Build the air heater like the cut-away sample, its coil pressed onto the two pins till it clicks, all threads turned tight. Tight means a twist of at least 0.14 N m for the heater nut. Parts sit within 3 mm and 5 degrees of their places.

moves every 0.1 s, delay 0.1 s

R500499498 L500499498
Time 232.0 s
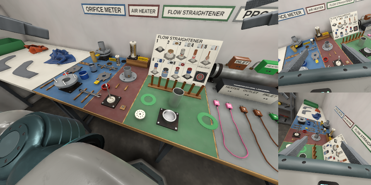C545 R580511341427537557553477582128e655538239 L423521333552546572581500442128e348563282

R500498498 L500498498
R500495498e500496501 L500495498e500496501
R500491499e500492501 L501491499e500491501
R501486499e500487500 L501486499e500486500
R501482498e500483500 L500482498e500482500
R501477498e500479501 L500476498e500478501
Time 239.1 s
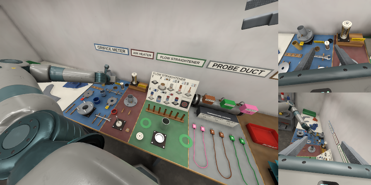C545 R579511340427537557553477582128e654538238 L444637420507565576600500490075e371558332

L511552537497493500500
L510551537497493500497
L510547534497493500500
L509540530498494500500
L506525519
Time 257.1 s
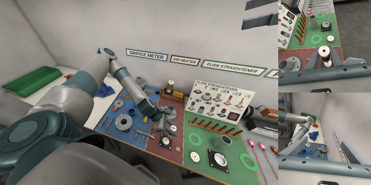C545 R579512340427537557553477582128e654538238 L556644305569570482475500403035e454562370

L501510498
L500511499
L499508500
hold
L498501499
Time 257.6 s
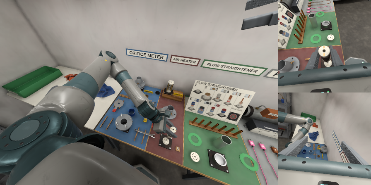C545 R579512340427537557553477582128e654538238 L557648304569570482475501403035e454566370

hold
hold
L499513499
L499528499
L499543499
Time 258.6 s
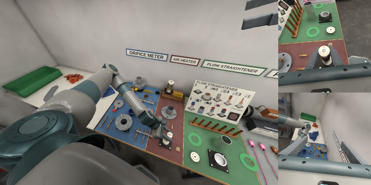C545 R579512340427537557553477582128e654538238 L557671304569570482475500403035e453583367

L499512499
L499510500
L499508499
L499508499
L499510499
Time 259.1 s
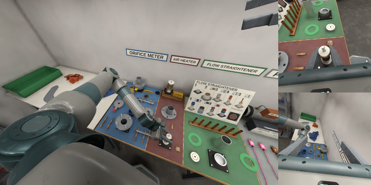C545 R579512340427537557553477582128e654538238 L557676305570569482475501403035e453589365

L499513499500500501500
hold
hold
hold
L499507499
L498502499
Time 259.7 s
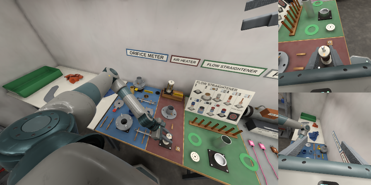C545 R579512340427537557553477582128e654538239 L557676305570569482474501403035e454589366

L499500499
L499498499
hold
hold
hold
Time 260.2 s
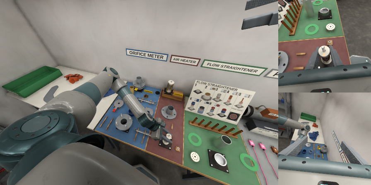C545 R579512340427537557553477582128e654538238 L557676305569570482475501403035e453588365

hold
L499498499500500500527
hold
hold
hold
hold
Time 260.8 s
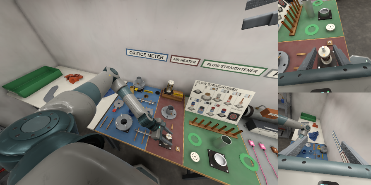C545 R579512340427537557553477582128e654538238 L557675305569570482475501403062e453588365

hold
L487482503
L474465507
L463455515500499500500
L459459522500498500500
L459472535499496499500
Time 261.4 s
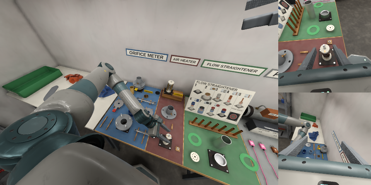C545 R579512340427537557553477582128e654538238 L549666307569570483475501403062e446579367

L461486545499495498500
L463497553499494498500
L463501555500493498500
L464502557500493498500
L464502556500493498500
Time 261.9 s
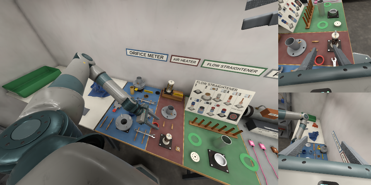C545 R579512340427537557553477582128e654538238 L533659327572568487483500402062e420566364

L464502556500493498500
L464502555500493498500
L464502555500493498500
L464502556500492498500
L464502556500492498500
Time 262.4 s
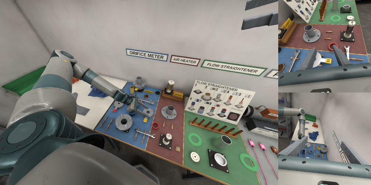C545 R579512340427537557553477582128e654538238 L516661352575565495493500400062e401561357

L464502556500492498500
L464501556500493498500
L464501556501493498500
L464501556501493498500
L464501556501492498500e487512490
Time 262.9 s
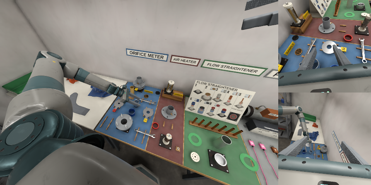C545 R579512340427537557553477582128e654538238 L500662377578563503504500400062e391560351

L464501556501492498500e489516491
L463502555500492498503e493518493
L463501555500493498500e500514498
L464501555501492498500e506511503
L465502556501492498500
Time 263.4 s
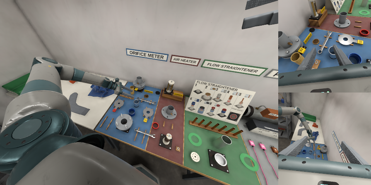C545 R579511340427537557553477582128e655538238 L483663402579560512515499401065e387565347

L466501555501492498500
L467501551501493498500
L471500544501494498500
L482499528
hold
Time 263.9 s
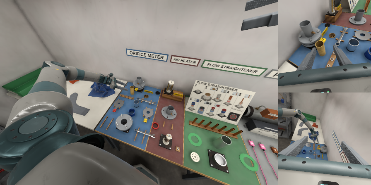C545 R579512340427537557553477582128e655538238 L468664426579557520525499403065e392571349

L499498501501499500500
hold
hold
L515510503
L530521507
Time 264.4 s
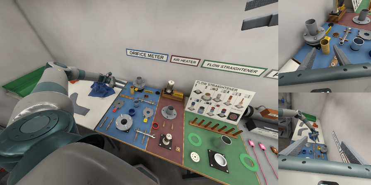C545 R579512340427537557553477582128e655538238 L466664429579557522527500404065e393572350

L540527509
L538525509501499501500
L530519506
L522513504
L512507501e517508507
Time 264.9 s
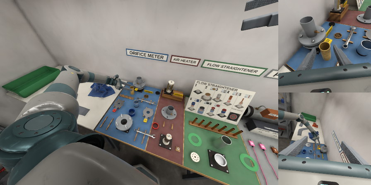C545 R579512340427537557553477582128e654538237 L480674433579557523527500404065e405581355

L506502500
hold
L501498499500500500473
hold
hold
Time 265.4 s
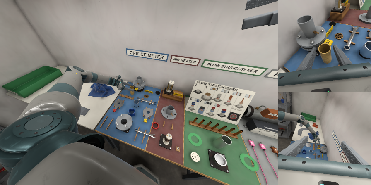C545 R579511340427537557553477582128e654537238 L483676434579557523528501404057e408582357

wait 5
L501498498
hold
hold
hold
L500480498
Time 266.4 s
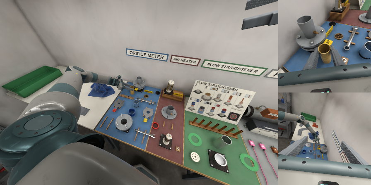C545 R579511340427537557553477582128e654537238 L483676434579557523528500404042e408582357

L500461498
L500443498500502500500
L502437495500505500500
L506438487500506500500e486461499
L512444477500507500500e484465495
